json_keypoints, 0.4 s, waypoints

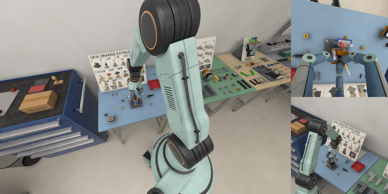R 397 -38 92, -12 17 -98, 72 69 3, 12, tips 0 -14 133, 12 7 132, -12 7 132. Base. Camera 28 164 678, 45 -36 -82, -63 -77 0
{"arm": {"points": [411.0, -58.3, 209.2, 385.5, -49.3, 91.2, 408.5, -27.4, 92.2], "thumb": [0.0, -13.9, 132.6], "index": [12.0, 7.1, 132.2], "middle": [-12.0, 7.0, 132.4]}, "base": [0.0, 0.0, 0.000]}

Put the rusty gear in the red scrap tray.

{"arm": {"points": [410.9, -58.5, 209.2, 389.6, -45.4, 91.4, 404.1, -31.6, 92.0], "thumb": [0.0, -9.5, 132.8], "index": [8.0, 5.1, 132.2], "middle": [-6.0, 2.9, 132.6]}, "base": [-0.1, 0.1, 0.000]}
